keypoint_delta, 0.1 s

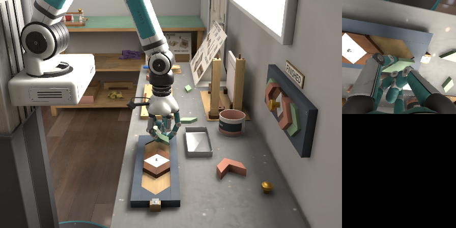R -30 569 1100, 0 100 0, 70 0 72, 28, tips 0 -21 147, -21 7 87, 13 18 147, -13 18 147, 14 5 113. Base. Camera 622, 0 41 91, 100 0 0

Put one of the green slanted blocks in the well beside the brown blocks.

R499503500510501511489501489t500506497i501499504m500495498r500495498l502501495
